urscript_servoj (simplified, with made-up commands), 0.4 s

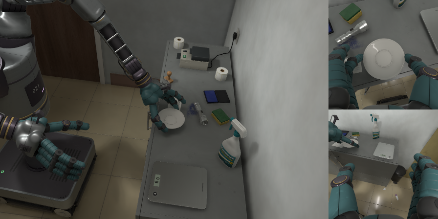R joints 53 28 3 145 125 58 -114, 572 -380 256, 89 19 -42, 26 -96 11, 202, tips 0 -119 232, 37 116 235, 0 116 235, -37 116 235. L joints -34 73 -41 98 147 21 -43, 883 35 73, 62 -12 -78, -19 -98 -1, 142, tips 0 89 232, 37 -124 232, 0 -81 235, -37 -125 231. Torso joints 237. Camera 950 -973 1157, -7 69 -72, 98 17 7
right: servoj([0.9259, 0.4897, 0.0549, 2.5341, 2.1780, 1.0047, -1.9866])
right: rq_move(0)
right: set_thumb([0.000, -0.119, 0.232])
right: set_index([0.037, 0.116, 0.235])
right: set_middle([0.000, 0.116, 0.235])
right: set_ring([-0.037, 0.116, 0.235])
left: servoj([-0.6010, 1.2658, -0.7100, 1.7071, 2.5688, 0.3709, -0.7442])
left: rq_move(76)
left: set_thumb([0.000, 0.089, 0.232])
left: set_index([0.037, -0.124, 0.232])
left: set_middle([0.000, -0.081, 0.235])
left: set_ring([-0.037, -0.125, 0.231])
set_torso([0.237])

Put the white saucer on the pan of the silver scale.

right: servoj([0.9252, 0.4880, 0.0550, 2.5351, 2.1796, 1.0041, -1.9866])
left: servoj([-0.5939, 1.2470, -0.6011, 1.5678, 2.4493, 0.2258, -0.6965])
left: rq_move(95)
left: set_thumb([0.000, 0.076, 0.233])
left: set_index([0.037, -0.125, 0.232])
left: set_middle([0.000, -0.062, 0.235])
left: set_ring([-0.037, -0.124, 0.232])
